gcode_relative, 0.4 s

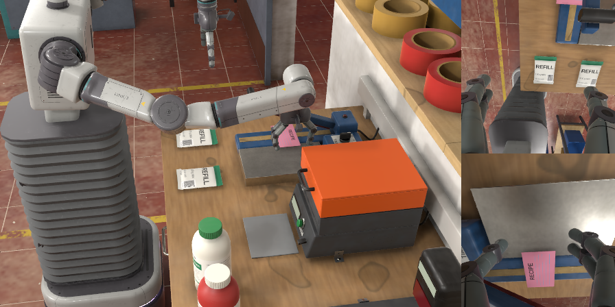R 712 -323 96, 0 9 -100, -100 1 0, 85, tips 0 -52 146, 12 51 146, -12 50 146. L 483 -87 311, 0 0 -100, 0 -100 0, 126, tips 0 75 145, 12 -74 147, -12 -74 147. Camera 344 -1782 1171, 9 80 -60, 99 -13 -2

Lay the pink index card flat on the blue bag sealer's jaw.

T1 G91 G1 X0.3 Y-14.5 Z6.4 A0.0 B0.0 C0.0 S85.8
